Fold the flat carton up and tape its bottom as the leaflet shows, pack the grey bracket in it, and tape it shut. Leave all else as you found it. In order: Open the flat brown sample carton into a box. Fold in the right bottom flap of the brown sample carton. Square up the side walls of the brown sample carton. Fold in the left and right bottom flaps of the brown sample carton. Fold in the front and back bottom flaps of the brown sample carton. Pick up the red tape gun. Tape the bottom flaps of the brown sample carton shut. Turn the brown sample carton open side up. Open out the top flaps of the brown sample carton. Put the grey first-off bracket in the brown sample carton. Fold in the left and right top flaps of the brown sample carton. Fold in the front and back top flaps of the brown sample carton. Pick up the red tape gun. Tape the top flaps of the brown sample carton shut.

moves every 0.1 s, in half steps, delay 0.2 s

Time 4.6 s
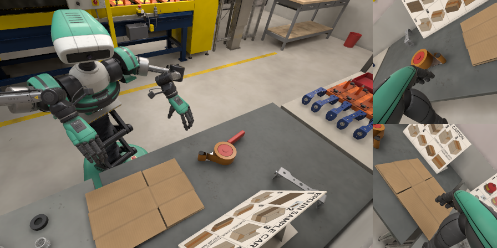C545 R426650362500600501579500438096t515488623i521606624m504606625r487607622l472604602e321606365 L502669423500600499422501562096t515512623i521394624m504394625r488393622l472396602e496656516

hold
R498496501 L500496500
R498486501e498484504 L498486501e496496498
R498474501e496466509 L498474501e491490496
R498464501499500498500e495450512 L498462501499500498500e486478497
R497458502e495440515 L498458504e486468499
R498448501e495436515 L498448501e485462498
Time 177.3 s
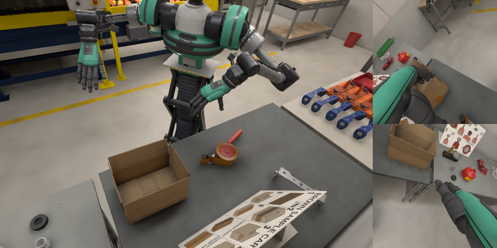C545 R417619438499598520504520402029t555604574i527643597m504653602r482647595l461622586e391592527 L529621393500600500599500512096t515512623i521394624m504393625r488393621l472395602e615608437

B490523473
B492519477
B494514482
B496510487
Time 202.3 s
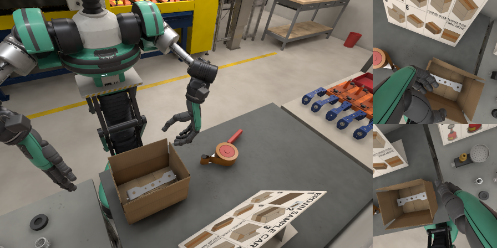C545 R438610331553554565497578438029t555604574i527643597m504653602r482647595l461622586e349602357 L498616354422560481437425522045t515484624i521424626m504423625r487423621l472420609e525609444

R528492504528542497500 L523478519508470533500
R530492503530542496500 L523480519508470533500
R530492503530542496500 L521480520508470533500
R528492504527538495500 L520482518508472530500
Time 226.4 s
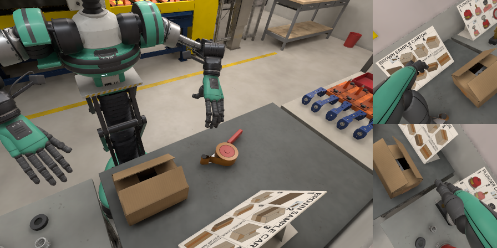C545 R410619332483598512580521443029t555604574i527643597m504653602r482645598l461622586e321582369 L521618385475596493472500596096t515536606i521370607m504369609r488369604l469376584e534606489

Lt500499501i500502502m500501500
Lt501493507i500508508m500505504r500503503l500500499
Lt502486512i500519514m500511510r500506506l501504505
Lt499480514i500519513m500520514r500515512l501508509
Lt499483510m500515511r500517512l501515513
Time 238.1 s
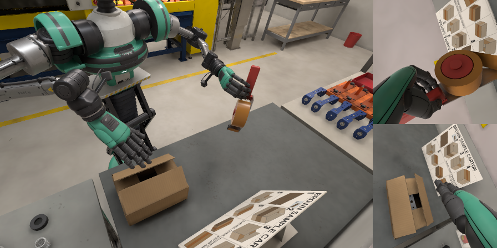C545 R458619341480598506593521470029t555604574i527643597m504653602r482645598l461622586e362582350 L568610411589528463533518593016t514463624i522431625m505433625r487435622l472434609e525606535

L503420489506524506500
L502436487507526508500
L504448484508530509500
L502458480510532508500
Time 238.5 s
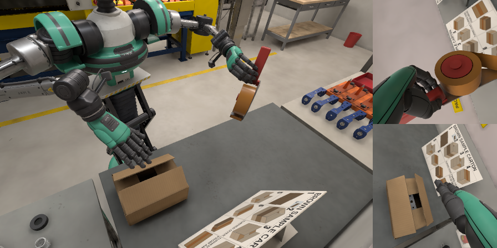C545 R458619341480598506593521470029t555604574i527643597m504653602r482645598l461622586e362582350 L568591408581533451547514587016t515463624i521431625m505433625r487435622l472434609e530590534

L503468477509534507500
L500478477509534507500
L502484476508534509500
L500490477510534508500
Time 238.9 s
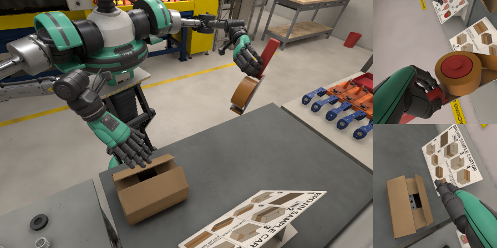C545 R458619341480598506593521470029t555604574i527643597m504653602r482645598l461622586e362582350 L569583403565542436566511574016t515463624i521431625m505433625r487435622l472434609e535589526

L500494477510534508500
L503496477509532507500t505473488i499514496r500505498
L503496477510532508500
L501496483509526507500
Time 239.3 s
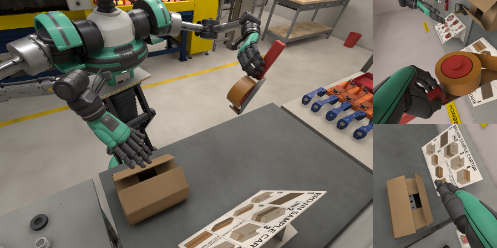C545 R458619341480598506593521470029t555604574i527643597m504653602r482645598l461622586e362582350 L568582398548549427580510560016t515463624i521431625m505433625r487435622l472434609e538591517

L499496491r501505498
hold
hold
hold
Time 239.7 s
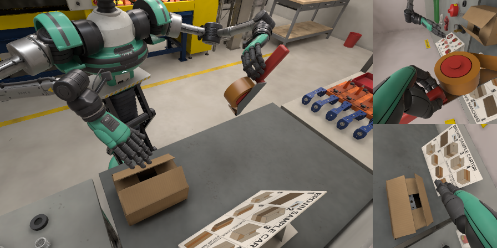C545 R458619341480598506593521470029t555604574i527643597m504653602r482645598l461622586e362582350 L568582394533555423589510545016t516463624i521430625m505433625r487436621l472434609e540592506

hold
B500500499
B498497491
B496492475
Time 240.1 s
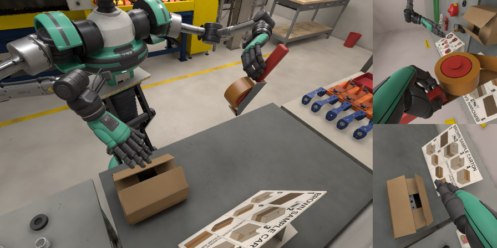C545 R458619341480598506593521470029t555604574i527643597m504653602r482645598l461622586e362582350 L568582395534554423589510546016t516463624i521430625m505433625r488436621l472434609e540592506

B492486458
B490482444
B487478434
B487477430
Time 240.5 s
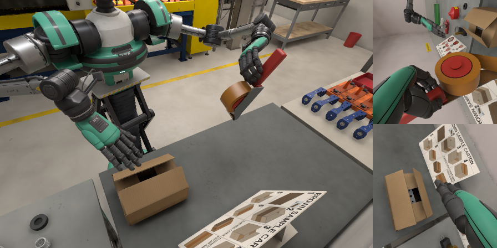C545 R445619338480598507590521462029t555604574i527643597m504653602r482645598l461622586e345582356 L560582382527555421592510538016t516463624i521430625m505433625r488436621l472434609e539592493

B487478433
B489482441
B491486454
L506498506 B495491472
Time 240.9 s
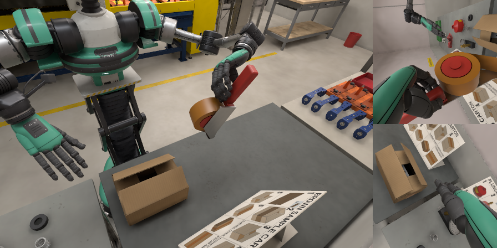C545 R414619334483598511583521448029t555604574i527643597m504653602r482645598l461622586e323582367 L534582358514555417597509522016t516463624i521430625m505433625r488436621l472434609e535592474

hold
Lt503474489i500515496
hold
hold
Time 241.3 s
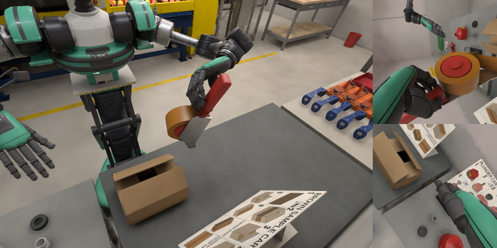C545 R398619335484598512578520441029t555604574i527643597m504653602r482645598l461622586e311582376 L520581348506554416599509513016t516463624i521430625m505433625r488436621l472434609e532592463

hold
hold
R534518515494502494500 L497496502
R576536527489504490500
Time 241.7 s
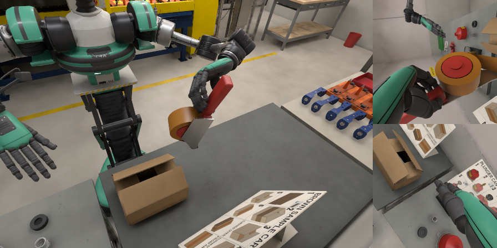C545 R399619335483598512578521441029t555604574i527643597m504653602r482645598l461622586e311582376 L521582348506555416599510513016t516463624i522431625m505433625r488436621l472434609e532592463

R599546534487506487500
R599546534486506485500
R598546535486504485500
R596546536486504485500
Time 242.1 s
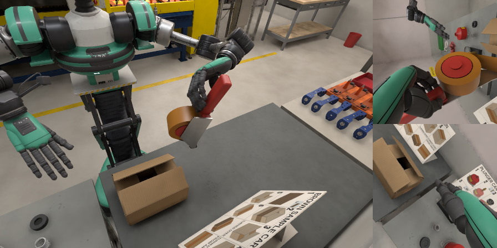C545 R414626339491599506577511437029t555604574i527643597m504653602r482645598l461622586e318587370 L521582348506555416599510513016t516463624i522431625m505433625r488436621l472434609e532592463

R593546535486506485500
R595546534486506485500e568542474
R595546534486506485500e576546478
R597544533486506485500
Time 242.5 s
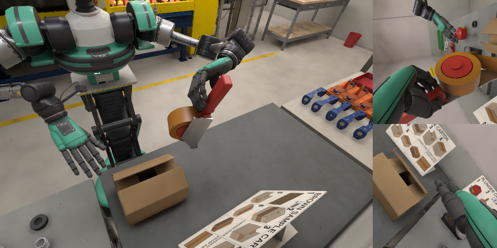C545 R431634345500600498575499434029t555604574i527643597m504653602r482645598l461622586e328595365 L521582348506555416599510513016t516463624i522431625m505433625r488436621l472434609e532592463

R598548535486506485500
R597548533486506485500
R595548534485504486500
R593546535485504486500e587548513
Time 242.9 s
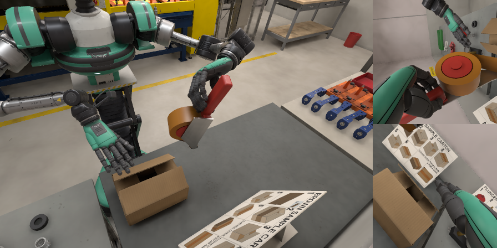C545 R452643351509599490572486432029t555604574i527643597m504653602r482645598l461622586e344605362 L521582348506555416599510513016t516463624i522431625m505433625r488436621l472434609e532592463

R593548535486506485500e587546521
R588552531485506483500e579544527
R569570522484504484500
R546582510484502484500 L498498504
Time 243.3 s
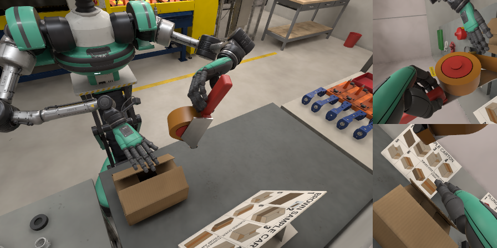C545 R471652358518596480567473431029t555604574i527643597m504653602r482645598l461622586e362615364 L521582348506555416599510513016t516463624i522431625m505433625r488436621l472434609e532592463

R522588501485500486500 L490502511496494498500
R506582499488500488500e502532527 L479508519493488492500
R499568498491500493500 L467516534487480487500
R497552499 L458522546483474482500
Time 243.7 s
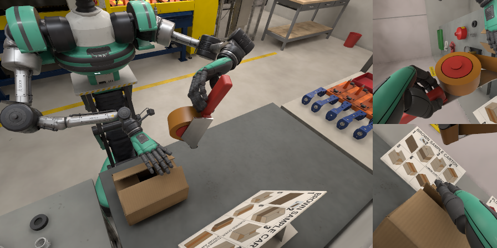C545 R483667360528591470562459433029t555604574i527643597m504653602r482645598l461622586e370624371 L521582349508554416599509515016t516463624i522431625m505433625r488436621l472434609e532592465

R497548502i500500499l499500500 L447528548482472481500
R497544499 L437530539482474481500
R496544498t501499501i500499501 L430530519486482485500
R497542495 L428528496491488489500
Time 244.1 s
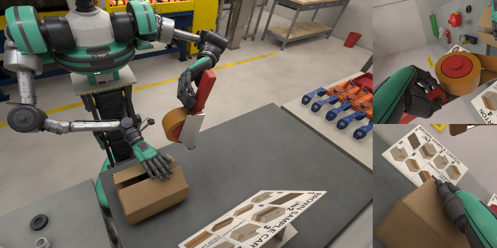C545 R483678360531589466561454435029t555605574i527644596m504653602r482645598l460623585e371628374 L514586357528543414595500531016t516463624i522431625m505433625r488436621l472434609e533591482

R498540497 L424528473
R496536498t501498502i500498503e505504504 L416528461500498496500
R495530499 L410526454
R496526498i499497504 L407522448
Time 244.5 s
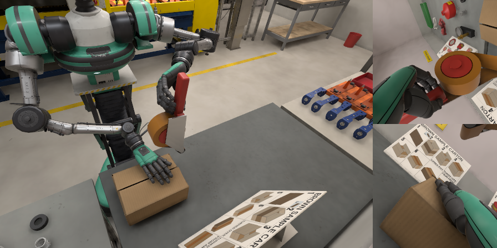C545 R484686360531589466560454435029t555605573i527645595m504654602r482645597l460624584e372631377 L497593356540534415591494541016t516463624i522431625m505433625r488436621l472434609e532595478

R495526499t501498502i499498503l500499501 L403520446
R495526499t503498502 L400520445498502501500
R495528499i499498502l501499501 L400518445
Ri499497503 L403518446499500503500
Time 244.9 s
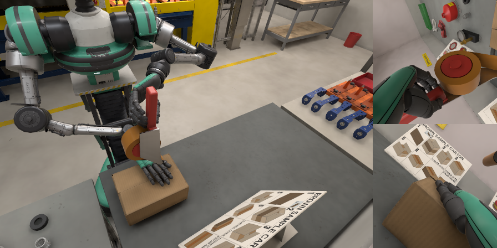C545 R484687360533588466560453435030t553604574i527645596m504654601r483646597l460623585e372631377 L478598346541533415591493541016t516463624i522431625m505433625r488436621l472434609e526606457

Ri500497503m500498502 L405516445499500503500
Rt503498502i500497503r500499500 L406518447
Ri500498501 L414522449497502502500
L425528456
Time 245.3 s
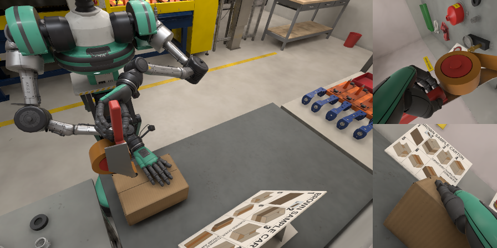C545 R484687360533589467560454435029t554604574i526644597m504654601r482646597l460623585e372631377 L460601337541534415591494541016t516463624i522431625m505433625r488436621l472434609e516611443

Rt502498501m501499502 L443540466499500503500
Ri501498500r500500501l499500500 L460554475
Ri501499500 L479570484t502474489
Rt502499502i500499499m500499501 L494580494
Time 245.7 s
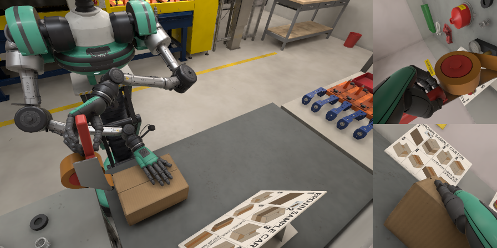C545 R484687360533588467560453435029t555604575i526643597m504654602r482645597l461622585e372631377 L444607329540533415591495541016t516463624i522431625m505433625r488436621l472434609e504616433

Ri500498501m499500500 L504586500
Rt502498502i500497501m499499501 L508586502
Rr501499501l501500500 L508586502
Rm501497503 L507582500
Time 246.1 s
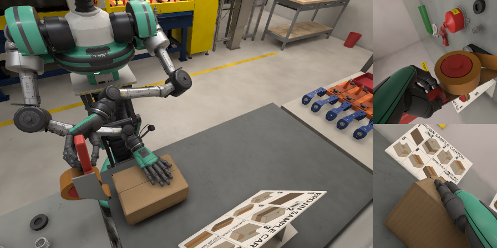C545 R484687360533589467560454435030t556604574i527644595m504655601r482646596l459623585e372631377 L441623327540533415591495541016t516463624i522431625m505433625r488436621l472434609e500623435

L504554500
Ri500499503r500498502 L504518500
Ri499499503m500497503l500499501
Rt501499502 L503498498498500501500
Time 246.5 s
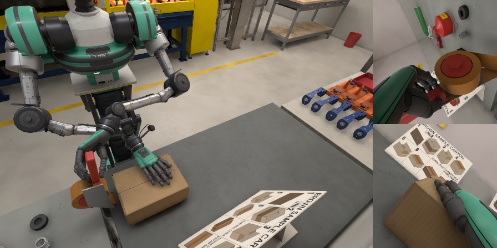C545 R484687360533589467560454435030t556604574i527643595m505654601r482646596l460623585e372631377 L442638327540534415591495541016t516463624i522431625m505433625r488436621l472434609e499629441

Ri499498503r500498502 L502498499
Ri499497504m500497504
Ri500496505r501498502 L503498501
Ri500497504r501498503 L513502511495496499500
